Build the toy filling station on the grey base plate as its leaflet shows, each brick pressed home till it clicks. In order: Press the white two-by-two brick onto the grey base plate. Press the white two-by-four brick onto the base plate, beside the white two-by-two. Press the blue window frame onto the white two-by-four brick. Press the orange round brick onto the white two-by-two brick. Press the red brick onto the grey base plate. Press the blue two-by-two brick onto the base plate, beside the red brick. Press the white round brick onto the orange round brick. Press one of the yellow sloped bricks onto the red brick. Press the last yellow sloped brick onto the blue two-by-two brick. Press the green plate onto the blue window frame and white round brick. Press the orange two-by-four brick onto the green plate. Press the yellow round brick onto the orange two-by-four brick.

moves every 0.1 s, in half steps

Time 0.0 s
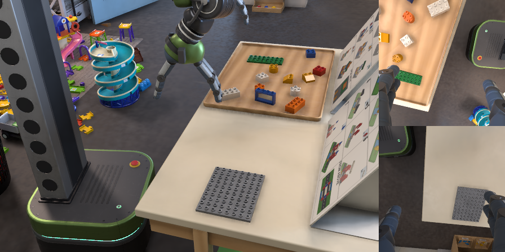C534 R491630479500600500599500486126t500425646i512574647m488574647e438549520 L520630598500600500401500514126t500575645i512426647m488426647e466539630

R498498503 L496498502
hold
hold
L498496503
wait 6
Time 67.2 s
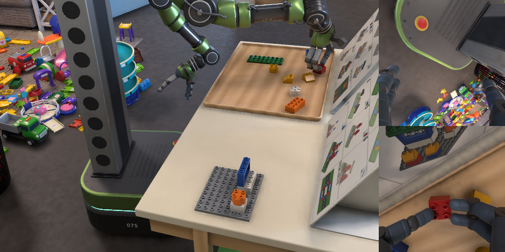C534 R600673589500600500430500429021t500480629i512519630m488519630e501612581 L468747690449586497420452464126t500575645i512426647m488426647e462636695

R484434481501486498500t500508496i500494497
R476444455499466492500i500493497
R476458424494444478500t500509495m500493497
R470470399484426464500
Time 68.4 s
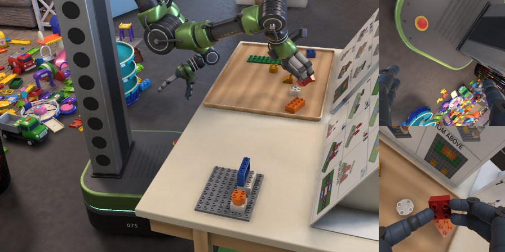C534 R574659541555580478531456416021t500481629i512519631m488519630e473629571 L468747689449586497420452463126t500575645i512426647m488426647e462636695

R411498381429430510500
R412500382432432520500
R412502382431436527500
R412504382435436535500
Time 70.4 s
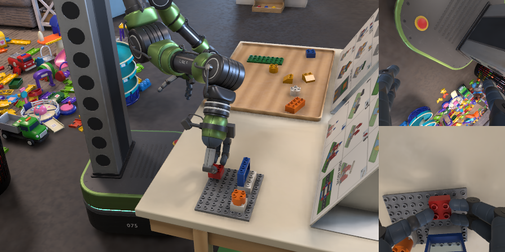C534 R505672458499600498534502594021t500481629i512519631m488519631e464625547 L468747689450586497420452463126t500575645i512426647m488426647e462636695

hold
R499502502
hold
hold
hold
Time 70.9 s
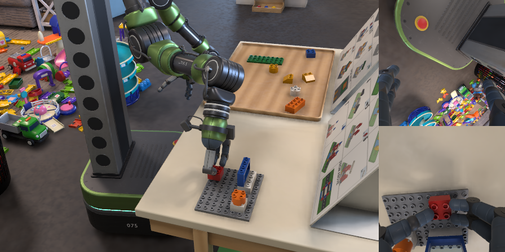C534 R505673458499600498534502594021t500481629i512519631m488519631e464625547 L468747689450586497420452463126t500575645i512426647m488426647e462636695

hold
hold
hold
R499496504
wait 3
R499498502
hold
hold
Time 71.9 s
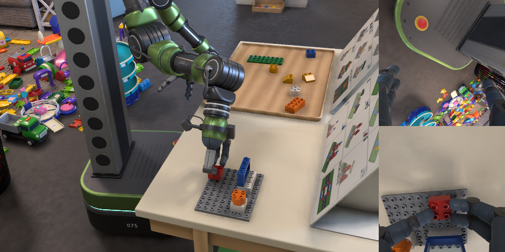C534 R505673458499600498534502594021t500481629i512519631m488519631e464625547 L468747689449586497420452463126t500575645i512426647m488426647e462636695

R496502502
R495506504499500502500
R494508505
hold
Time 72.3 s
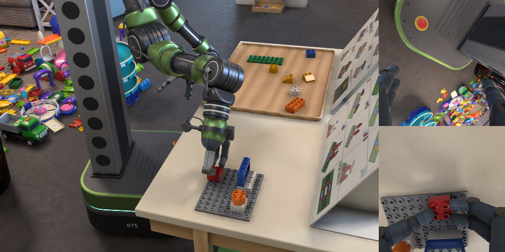C534 R505674459498600498534503594021t500481629i512519631m488519631e463625548 L468747689450586497420452463126t500575645i512426647m488426647e462636695

hold
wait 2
R502500501
R502504501
R502506501500502500500
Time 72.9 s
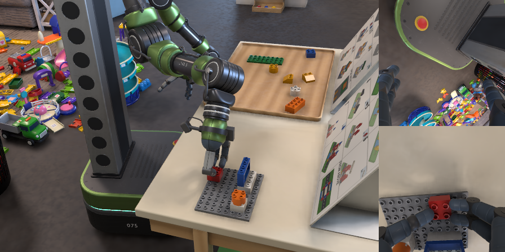C534 R505674459498600497534503594021t500481629i512519631m488519631e463625548 L468747689450586497420452463126t500575645i512426647m488426647e462636695

R499508502
R498516503
R496526505
R495534506
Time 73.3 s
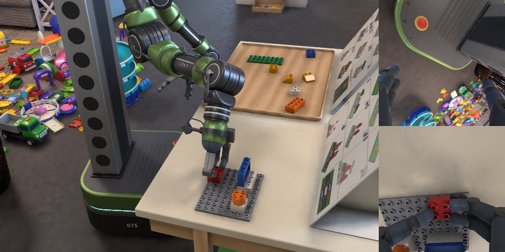C534 R505676459498600497534504594021t500480629i512519631m488519631e463625548 L468747690450586497420452464126t500575645i512426647m488426647e463636695

R494536508502500501500
R494536508
R494532508
R496520505
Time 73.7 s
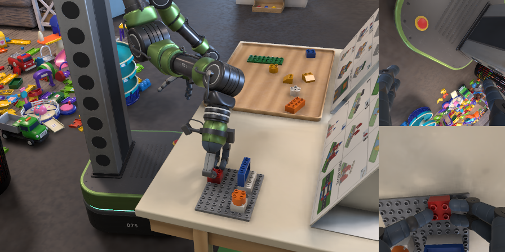C534 R505676459498600496534505594022t500480628i512518629m488518629e463625548 L468747690450586497420452464126t500575645i512426647m488426647e463636695

R496506502
R496502502
R497500500 L500498500
hold
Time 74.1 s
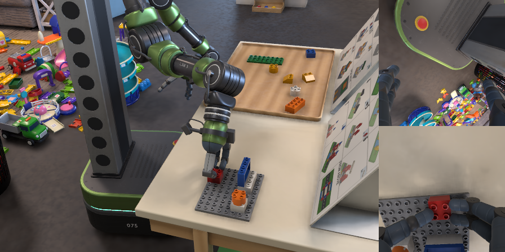C534 R505676459498600497534503594021t500480628i512518630m488518630e464625548 L468747689449586497420452463126t500575645i512426647m488426647e463636695

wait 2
R498500503t500505498i500496498m500496498
R498498503t500500499i500499500m500499500
Rt500498500i500502500m500501500
R498494503t500497500i500503500m500503500
R499474502t500496500i500505500m500505500
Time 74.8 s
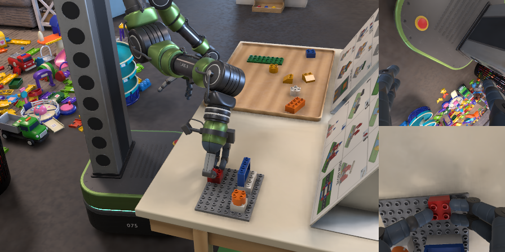C534 R505676459497600498534503594024t500479628i512520631m488519630e463625548 L468747689449586497420452463126t500575645i512426647m488426647e462636695

R501452506500498500500t500493501i500508500m500508500
R512446524500492500500i500507500m500507500
R528454553500484500500
R549468590500472500500t500498501
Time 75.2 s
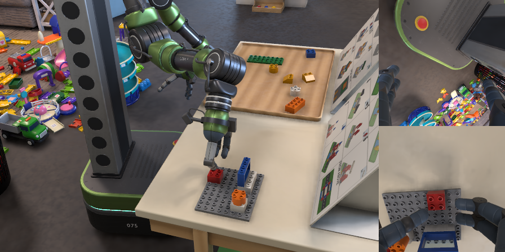C534 R507669462498600498531503595037t500473629i512527631m488527630e464626549 L468747689449586497420452463126t500575645i512426647m488426647e462636695

R566478617500464500500
R576486637501458498500t500499500
R580490645501454498500
R582492646503454500500
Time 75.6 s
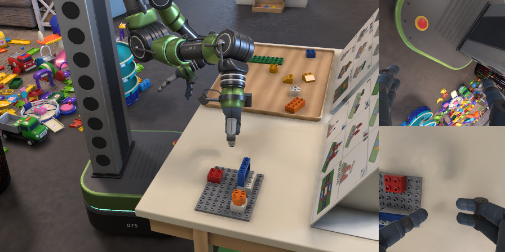C534 R519666482498600497509503600039t500471629i512528631m488528630e462630561 L468747690449586497420452463126t500575645i512426647m488426647e462636695

R582492646503454500500
R582494646503454500500
R582496646503454500500
R582496646501454498500
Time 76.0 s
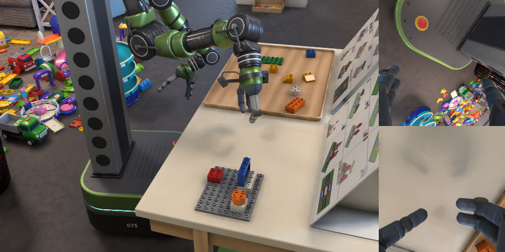C534 R533665506499600497483502598040t500471629i512528631m488528630e460632570 L468747690449586497420452464126t500575645i512426647m488426647e462636695

R582496646501454498500
R582498646501454498500
R582498646503454500500
R582500646503454500500
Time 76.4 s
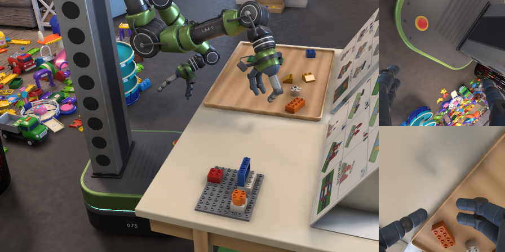C534 R546665530500600497458502591040t500471629i512528631m488528630e461633576 L468747690449586497420452464126t500575645i512426647m488426647e462636695

R582502646503454500500
R583502644503454500500
R583502644503454500500
R582504646503454500500
